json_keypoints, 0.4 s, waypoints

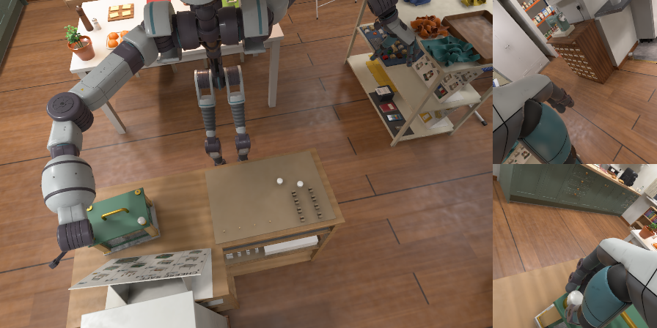R 794 -540 185, 1 1 -100, -73 -69 -1, 18, tips 19 37 153, 34 74 154, 9 77 154. L 267 739 409, -1 1 -100, -38 -92 -1, 119, tips 22 14 152, 30 -130 154, 6 -130 154. Base. Camera 1173 58 1210, -52 3 -86, 12 99 -4
{"right": {"points": [793.0, -540.6, 304.5, 808.1, -526.8, 184.7, 780.2, -553.1, 184.3], "thumb": [19.1, 36.8, 153.0], "index": [33.9, 73.8, 154.4], "middle": [9.3, 77.4, 154.0]}, "left": {"points": [268.0, 737.7, 529.2, 241.0, 674.9, 408.6, 293.8, 803.4, 409.9], "thumb": [21.5, 13.6, 151.9], "index": [29.9, -129.6, 153.6], "middle": [5.8, -130.1, 154.5]}, "base": [0.0, 0.0, 0.000]}

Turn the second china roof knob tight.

{"right": {"points": [793.4, -540.2, 305.5, 803.4, -533.5, 185.5, 782.8, -544.7, 185.5], "thumb": [23.1, 50.8, 149.0], "index": [32.7, 67.7, 152.4], "middle": [9.1, 72.2, 152.1]}, "left": {"points": [267.5, 738.1, 529.4, 240.7, 675.1, 408.8, 293.5, 803.7, 410.0]}}
